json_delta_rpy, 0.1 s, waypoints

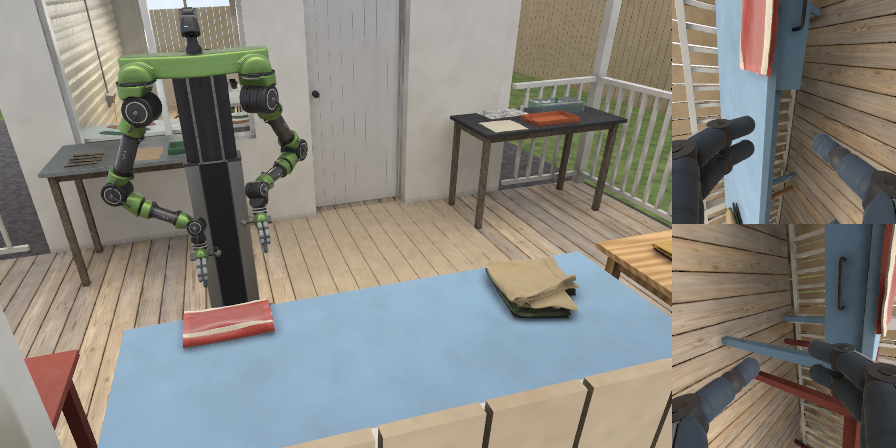R 253 -100 753, 82 1 -58, 58 0 82, 42, tips 0 -30 145, 12 29 147, -12 29 147. L 305 166 908, 85 1 -53, -53 -1 -85, 50, tips 0 34 146, 12 -33 147, -12 -33 147. Base. Camera 2031 74 1857, -87 19 -45, 24 97 -4

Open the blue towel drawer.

{"right": {"position": {"x": 0.0, "y": 0.0, "z": -13.1}, "thumb": {"thumb_x": 0.0, "thumb_y": -0.3, "thumb_z": 0.1}, "index": {"index_x": 0.0, "index_y": -0.1, "index_z": 0.1}, "middle": {"middle_x": 0.0, "middle_y": -0.1, "middle_z": 0.1}}, "left": {"position": {"x": -0.1, "y": 0.2, "z": -1.4}, "rotation": {"roll": 0.1, "pitch": -0.1, "yaw": 0.1}, "thumb": {"thumb_x": 0.0, "thumb_y": -0.1, "thumb_z": 0.0}, "index": {"index_x": 0.0, "index_y": -0.7, "index_z": 0.2}, "middle": {"middle_x": 0.0, "middle_y": -0.7, "middle_z": 0.2}}, "base": {"forward": -0.1, "left": -0.1, "turn_left": 0.0}}
